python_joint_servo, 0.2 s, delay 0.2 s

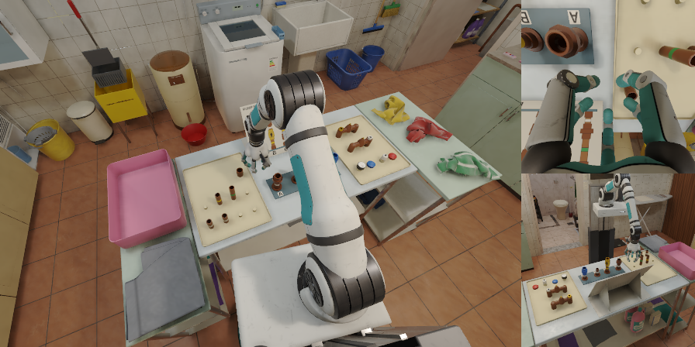R joints -6 52 91 0 37 -40, 633 60 144, 0 0 -100, 69 73 -1, 53, tips 0 -34 147, 32 -11 147, 21 28 147, -21 28 146, -33 -11 147. Torso joints 863. Base. Camera 14 173 978, 56 -12 -82, -20 -98 0
arm.servo_j([-0.104, 0.905, 1.594, -0.005, 0.645, -0.707])
arm.gripper.move(0.053)
arm.move_thumb(0.000, -0.034, 0.147)
arm.move_index(0.032, -0.011, 0.147)
arm.move_middle(0.021, 0.028, 0.147)
arm.move_ring(-0.021, 0.028, 0.146)
arm.move_little(-0.033, -0.011, 0.147)
torso.move(0.863)
base.move(0.000, 0.000, 0.000)

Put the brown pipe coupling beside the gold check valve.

arm.servo_j([-0.202, 1.103, 1.312, 0.001, 0.724, -0.614])
arm.gripper.move(0.052)
arm.move_middle(0.020, 0.027, 0.147)
arm.move_ring(-0.020, 0.028, 0.146)
arm.move_little(-0.033, -0.011, 0.146)
